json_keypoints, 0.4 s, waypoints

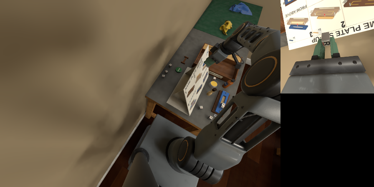R 556 84 318, 2 22 -97, -99 17 2, 19. Base. Head 31 65. Camera -8 198 791, 36 22 -90, 52 -86 0
{"arm": {"points": [554.2, 57.4, 434.8, 575.7, 80.7, 317.4, 537.0, 87.4, 318.2]}, "base": [0.0, 0.0, 0.000], "head": [0.545, 1.131]}

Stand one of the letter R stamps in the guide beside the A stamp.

{"arm": {"points": [577.5, -50.2, 356.6, 596.6, -37.9, 237.7, 572.1, -18.5, 239.9]}, "base": [0.1, 0.0, 0.000]}
